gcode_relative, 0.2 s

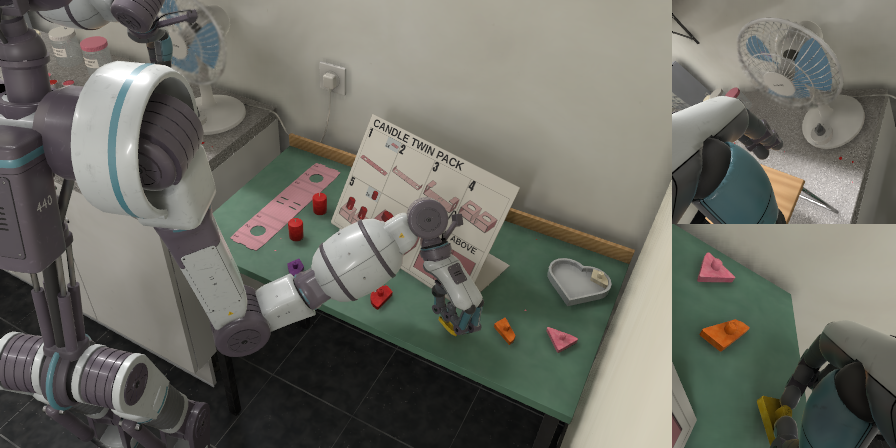R 200 -708 830, -12 8 -99, -67 -74 2, 1, tips 24 40 133, 28 69 135, 9 54 86. L 503 11 1186, 0 0 -100, -88 -48 0, 119, tips 21 14 152, 30 -130 154, 6 -130 154. Base. Camera -720 -657 1911, 73 16 -66, 21 -98 -1

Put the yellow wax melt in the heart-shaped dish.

T1 G91 G1 X-6.3 Y-18.1 Z13.9 A-0.1 B0.1 C5.9 S0.2
T1 M100 (middle) 0.0 0.3 -1.5
